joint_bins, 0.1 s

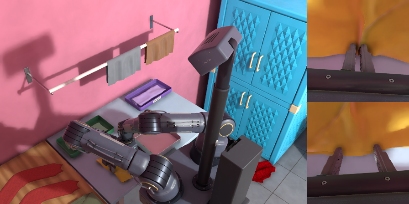R joints -63 94 -54 88 -111 -47 74, 437 44 22, -1 0 -100, 100 7 -1, 56. L joints 20 65 22 105 -83 39 -18, 428 163 14, 1 -1 -100, -100 -7 -1, 8. Torso joints 591. Base. Camera -445 721 1351, 54 -53 -65, -69 -72 2

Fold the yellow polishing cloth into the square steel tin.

128 128 128 128 128 128 128 162 128 128 128 128 128 128 128 14 128 128 128 128
